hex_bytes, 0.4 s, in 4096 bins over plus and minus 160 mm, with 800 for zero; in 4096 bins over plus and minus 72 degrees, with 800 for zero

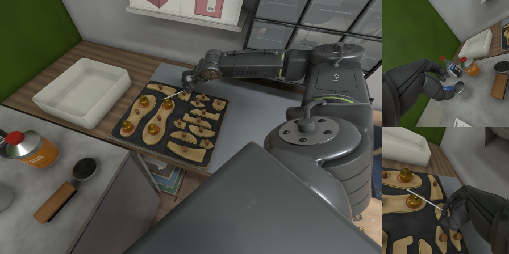R -20 506 521, -20 97 -11, -46 0 89, 0, tips 14 33 91, 16 44 92, 6 37 59, -8 34 53, -18 33 48. L -483 318 -23, -14 94 31, 40 34 -85, 30, tips 13 -18 105, 20 -61 106, 6 -61 106, -8 -34 55, -18 -33 50. Base. Head -40 56. Camera 601, 0 83 56, 100 0 0

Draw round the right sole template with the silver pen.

8D38DA7E18DE736606FFF8008008008008008008008008008008008008008008008008008008008008009F3800800800800800800800800800800800800800800800800800800800800
